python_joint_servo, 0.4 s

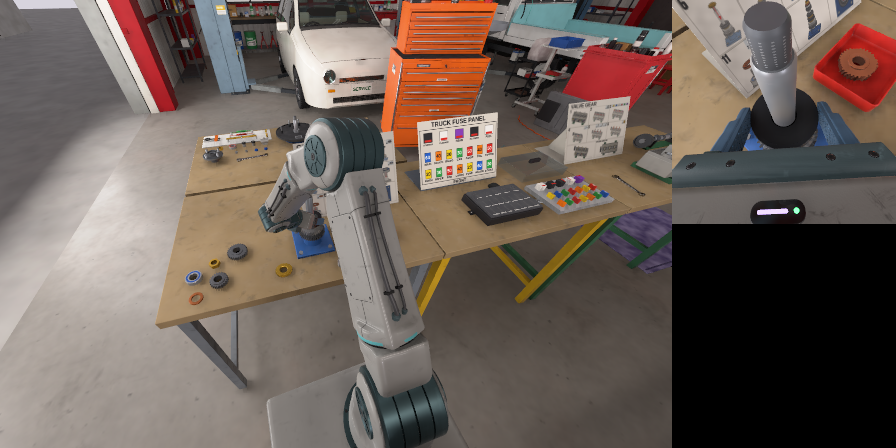R joints 2 38 21 111 -95 51 -47, 645 -5 126, 54 -53 -65, -70 -72 1, 76. Torso joints 547. Camera 2 123 723, 68 -24 -69, -33 -95 0
arm.servo_j([0.042, 0.657, 0.359, 1.936, -1.652, 0.890, -0.815])
arm.gripper.move(0.076)
torso.move(0.547)

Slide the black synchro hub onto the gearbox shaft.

arm.servo_j([0.037, 0.667, 0.355, 1.938, -1.666, 0.892, -0.798])
arm.gripper.move(0.065)
